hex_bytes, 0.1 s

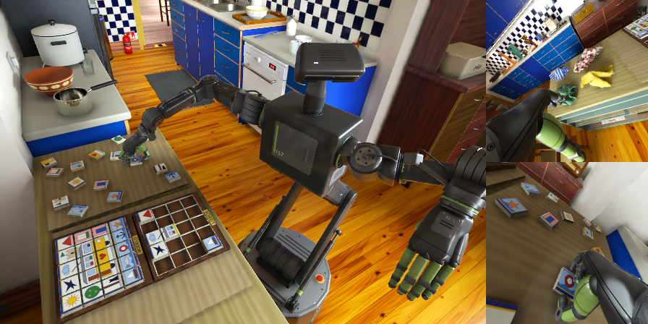R -427 803 982, 1 100 0, -95 1 -31, 33, tips 15 14 109, 16 80 110, 6 44 74, -10 40 66, -21 39 59. L 345 502 323, 0 100 0, 68 0 73, 96, tips 15 12 123, 21 -106 124, 4 -106 125, -13 -107 122, -28 -104 102. Base. Camera 813, 3 62 78, 100 -4 0

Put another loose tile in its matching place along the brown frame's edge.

800800800800800800AD280481A7EB8077E07F3800800800800800800800800800800800800800800800000800800800800800800800800800800800800800800800800800800
